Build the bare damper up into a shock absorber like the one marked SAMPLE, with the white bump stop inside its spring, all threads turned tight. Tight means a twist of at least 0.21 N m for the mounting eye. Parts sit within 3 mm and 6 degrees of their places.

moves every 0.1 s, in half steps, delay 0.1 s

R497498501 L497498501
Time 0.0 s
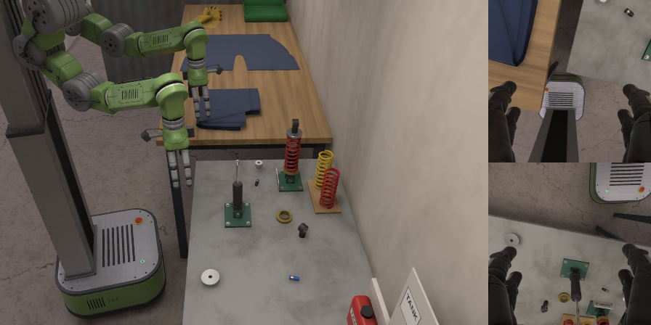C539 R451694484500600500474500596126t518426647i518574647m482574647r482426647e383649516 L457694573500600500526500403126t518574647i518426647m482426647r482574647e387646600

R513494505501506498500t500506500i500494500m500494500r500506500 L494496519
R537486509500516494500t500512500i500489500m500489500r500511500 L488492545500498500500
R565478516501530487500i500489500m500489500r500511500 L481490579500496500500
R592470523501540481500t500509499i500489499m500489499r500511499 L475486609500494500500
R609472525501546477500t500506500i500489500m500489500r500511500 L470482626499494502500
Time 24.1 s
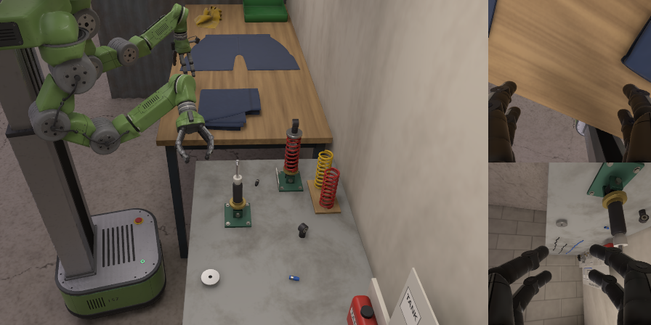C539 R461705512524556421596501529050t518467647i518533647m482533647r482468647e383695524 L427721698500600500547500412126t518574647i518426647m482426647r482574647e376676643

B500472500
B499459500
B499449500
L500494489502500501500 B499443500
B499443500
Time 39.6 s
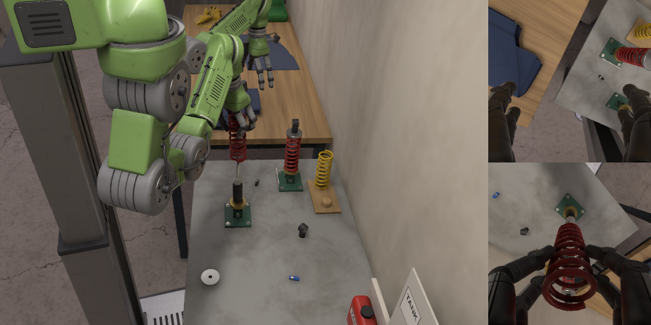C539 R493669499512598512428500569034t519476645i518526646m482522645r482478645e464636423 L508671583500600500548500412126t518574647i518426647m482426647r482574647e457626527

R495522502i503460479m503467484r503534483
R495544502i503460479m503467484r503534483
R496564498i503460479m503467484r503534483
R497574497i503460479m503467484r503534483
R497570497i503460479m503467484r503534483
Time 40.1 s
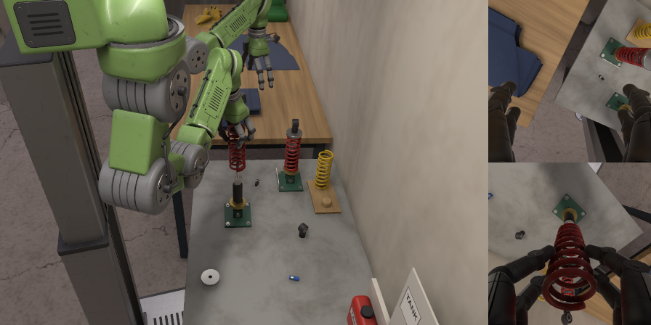C539 R493681499512599512428500569034t519476645i518526646m482522645r482478645e463641422 L508671583500600500548500412126t518574647i518426647m482426647r482574647e457626527

R497562497i503460479m503467484r503534483e497534492 Le502498501
R497554497i503460479m503467484r503534483
R499554497i503460479m503467484r503534483
R499560497i503460479m503467484r503534483
R499568497i503460479m503467484r503534483
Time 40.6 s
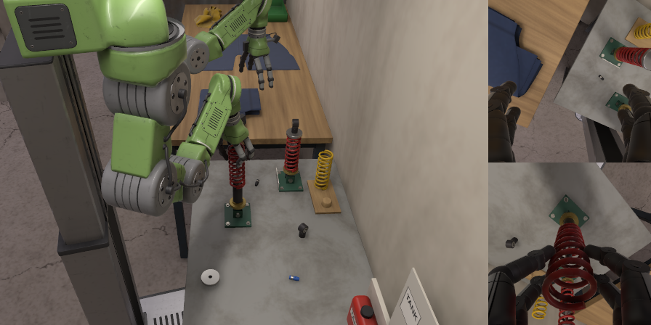C539 R493698499512599512428500569034t519476645i518526646m482522645r482478645e463649419 L508671583500600500548500412126t518574647i518426647m482426647r482574647e457625527

R497568497i503460479m503467484r503534483
R497556497i503460479m504467484r503534483
R499536497i503460479m504467484r504534483
R500524496i503460479m504467484r504534483
R497518497i503460479m504467484r504534483
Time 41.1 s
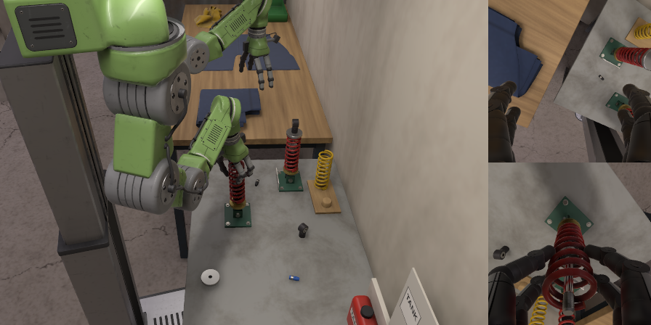C539 R493713499512599512428500569034t519476645i518526646m482522645r482478645e462654418 L508671583500600500548500412126t518574647i518426647m482426647r482574647e457625527

R497514497i503460479m504467484r504534483
Ri504460479m504467484r504534483
Ri504460479m504467484r504534483
Ri504460479m504467484r504534483
Rt498526488i504460479m504467484r504534483
R499500497t499514495i502478492m502482494r502518494
Rt501500500i500499500m500499500r500501500
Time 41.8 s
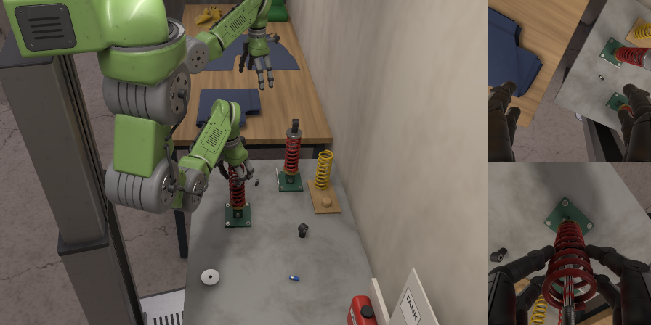C539 R493716499512598512428500569034t519476645i518526646m482522645r482478645e462654418 L508671583500600500548500412126t518574647i518426647m482426647r482574647e457625527

R499498497t500499500i500501500m500501500r500499500
Rt500499500i500501500m500501500r500499500
R499498497t499499500i500501500m500501500r500499500
Rt500498500i500502500m500502500r500498500
Rt499493500i500506500m500509500r500492500
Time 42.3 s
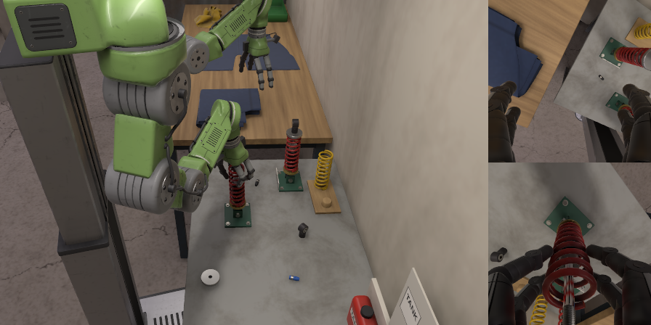C539 R493716499512598512428500569040t519473646i518529646m482525646r482475646e462654418 L508671583500600500548500412126t518574647i518426647m482426647r482574647e457625527

Rt499491500i500507500m500511500r500490500
Rt499495500i500505500m500509500r500490500
Rt500499501i500502501m500503501r500496501
Rr500500501
hold
R500498500i500499500
